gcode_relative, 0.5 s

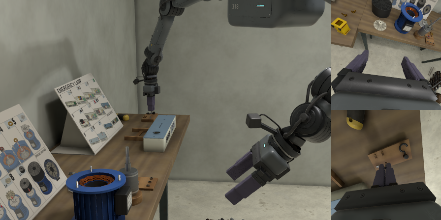R 96 -777 883, 0 -1 -100, -72 -70 0, 7. L 466 464 1012, 54 -48 -69, -58 -81 11, 94. Base. Camera 974 1170 1383, -43 -87 -23, -90 45 -2

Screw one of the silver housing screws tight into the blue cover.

T1 G91 G1 X-0.3 Y53.2 Z65.1 A-0.1 B0.1 C31.2 S0.0
